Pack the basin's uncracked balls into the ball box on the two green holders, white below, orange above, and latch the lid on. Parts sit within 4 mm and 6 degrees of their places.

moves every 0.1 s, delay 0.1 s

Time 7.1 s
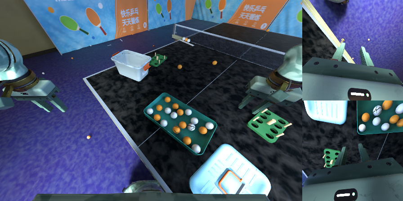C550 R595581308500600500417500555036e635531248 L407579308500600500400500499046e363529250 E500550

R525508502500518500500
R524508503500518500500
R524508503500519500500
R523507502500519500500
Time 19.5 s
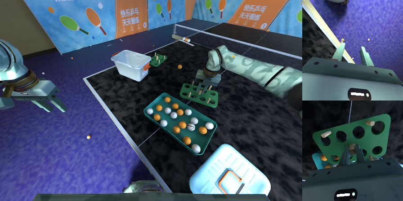C550 R572606358500600500590500456019e603545293 L407579308500600500400500499046e363529250 E500550

R500515500500517500500
R500522499501512500500
R500528499501507500500
R500529499
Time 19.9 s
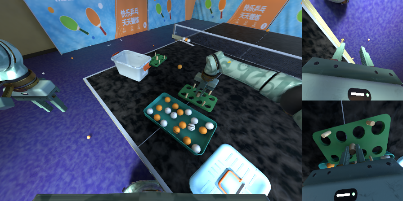C550 R572613358500600500577500437019e602549293 L407579308500600500400500499046e363529250 E500550

R500526500
R500519500
R500511499
R501504499
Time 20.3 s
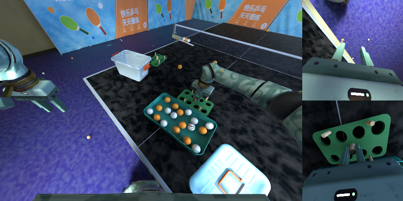C550 R572625358500600500576500435019e600555293 L407579308500600500400500499046e363529250 E500550

R500502499500500500511
R500501500
hold
hold
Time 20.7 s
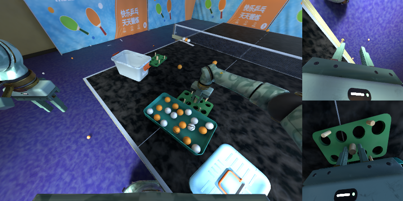C550 R572626358500600500576500435030e600556293 L407579308500600500400500499046e363529250 E500550

hold
hold
R500490499
R500477499
R501462498
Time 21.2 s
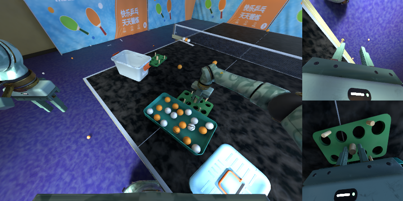C550 R572625358500600500576500435030e600555292 L407579308500600500400500499046e363529250 E500550

R501453496500500500516
R504451487
R507453477
R511460467
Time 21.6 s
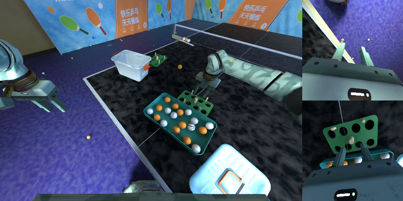C550 R573607355500600501576500435046e606546291 L407580308500600500400500499046e363529250 E500550

R513466460
R514470457
R513472458
R511477466
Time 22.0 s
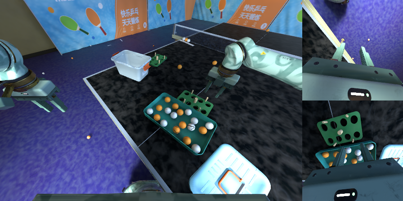C550 R578592340500600501576501435046e619539280 L407579308500600500400500499046e363529250 E500550

R508484476
R504492487
hold
hold
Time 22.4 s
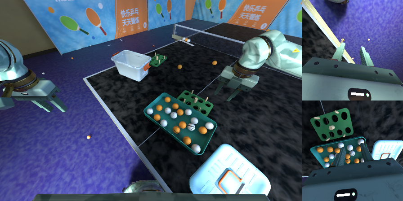C550 R581585329500600501576500435046e625536271 L407579308500600500400500499046e363529250 E500550

hold
B500501499
B500504497
B500509493
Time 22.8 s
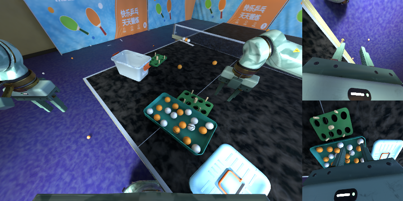C550 R581585329500600500576500435046e625536272 L407579308500600500400500499046e363529250 E500550

B501515488
B501520484
B501525480
B501529477
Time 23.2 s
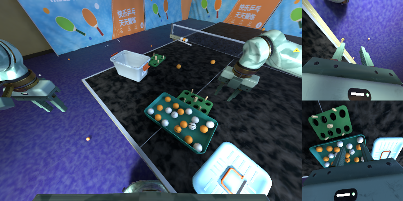C550 R581585329500600500576500435046e625536272 L407579308500600500400500499046e363529250 E500550

B501534473
B502538470
B502542466
B502546464
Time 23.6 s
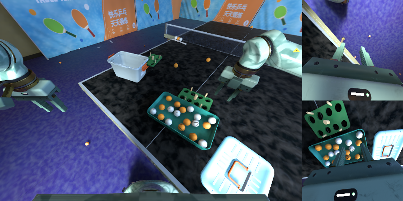C550 R581585329500600500576500435046e625536272 L407579308500600500400500499046e363529250 E500550

B503550461
B503553458
B504555455
B504558454
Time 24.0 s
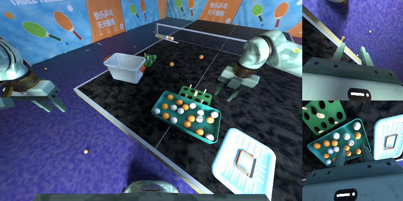C550 R581585329500600500576500435046e625536272 L407579308500600500400500499046e363529250 E500550

B504560452
B504562451
B504563450
B504564449
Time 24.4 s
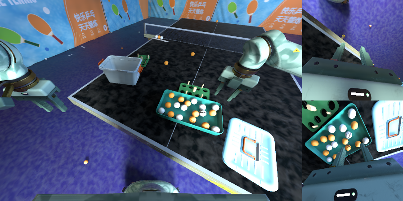C550 R581585329500600500576500435046e625536272 L407579308500600500400500499046e363529250 E500550

B504565448
B504566448
B505565448
B505564448
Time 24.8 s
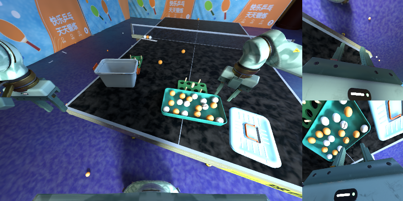C550 R581585329500600500576500435046e625536272 L407579308500600500400500499046e363529250 E500550

B504563449
B504562451
B504560452
B504558454
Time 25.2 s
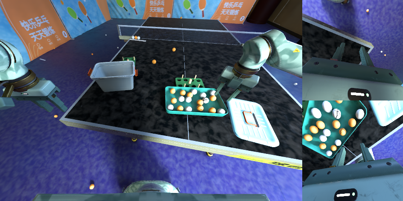C550 R581585329500600500576500435046e625536272 L407579308500600500400500499046e363529250 E500550

B503556456
B503553458
R500499499 B503550460
B503546463
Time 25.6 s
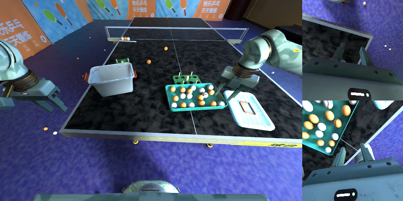C550 R581585329500600500576500435046e625536272 L407579308500600500400500499046e363529250 E500550

B502542466
B502538470
B501534473
B501529477
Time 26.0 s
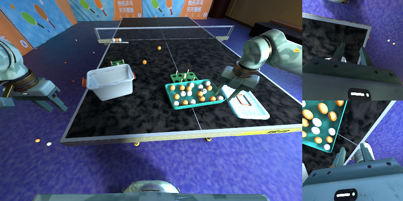C550 R581584329500600500576500435046e625536272 L407579308500600500400500499046e363529250 E500550

B501525480
B501520484
B500515488
B500510493
